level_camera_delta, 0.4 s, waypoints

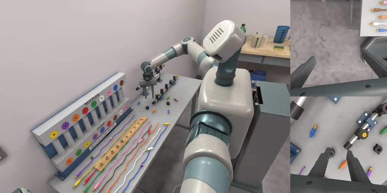R -33 782 1113, 1 100 1, 100 -1 0, 45. L -290 616 140, 0 100 0, 40 0 91, 128. Base. Camera 876, -5 57 82, 100 9 0

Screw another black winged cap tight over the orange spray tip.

R477552466499501500500 L500500500 B500500500
